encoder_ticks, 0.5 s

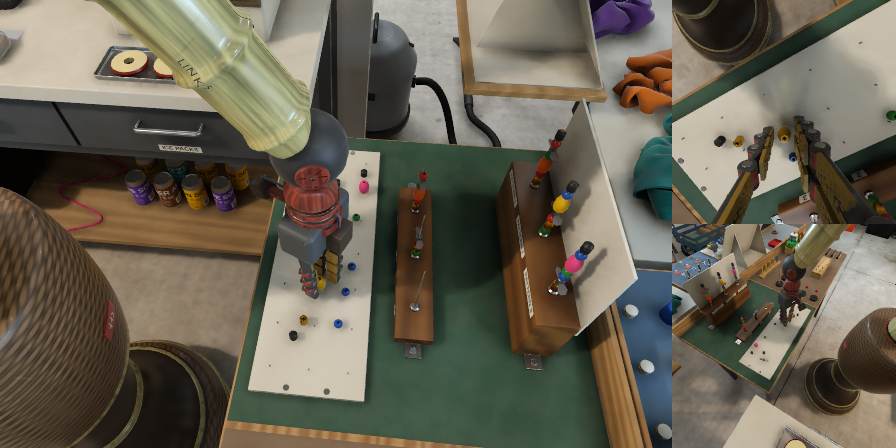R joints 2 15 38 97 0 30 38, 540 -21 29, 0 0 -100, 65 76 0, 26. Torso joints 257. Camera 514 -365 665, 9 57 -82, 99 -16 -1
2075,2221,2476,3153,2046,2385,2483,26,257

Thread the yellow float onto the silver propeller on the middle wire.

2074,2221,2477,3153,2045,2385,2484,13,257
